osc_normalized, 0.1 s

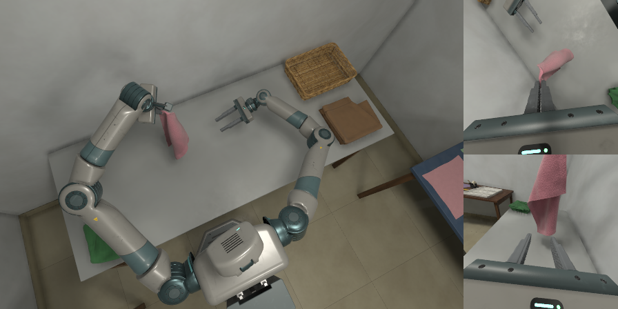R 658 -199 281, 0 92 -38, 100 0 1, 51. L 680 53 580, 30 -16 -94, -82 45 -34, 4. Base. Camera 105 32 1519, 29 -16 -94, -42 -91 3

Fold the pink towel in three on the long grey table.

[-0.015, 0.042, -0.004, 0.007, -0.005, 0.001, 0.21, -0.017, 0.019, -0.022, -0.002, 0.005, -0.099, 0.93, 0.000, 0.000, 0.000]
